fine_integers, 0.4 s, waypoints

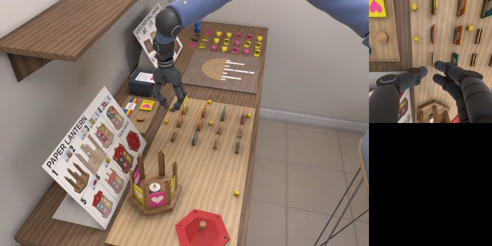R 854 -232 966, -8 1 -100, -100 3 8, 11, tips 0 -18 176, 15 17 178, -15 16 178. Base. Camera 550 764 1742, 18 -75 -64, -97 -25 1
85387,-23191,96606,21521,-22144,-943,1133,0,-1761,17625,1517,1655,17832,-1517,1588,17763,0,0,0

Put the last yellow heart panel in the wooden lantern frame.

84007,-37563,93192,21795,-21837,-930,1185,0,-1848,17619,1517,1692,17830,-1517,1534,17766,0,-6,1
